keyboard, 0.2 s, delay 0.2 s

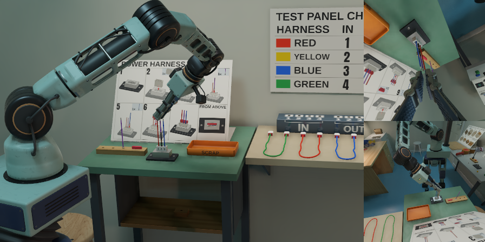R -93 546 1847, -56 74 38, -56 0 -83, 8. Base. Camera 699, -1 30 95, 100 5 0

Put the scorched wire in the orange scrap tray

> x8
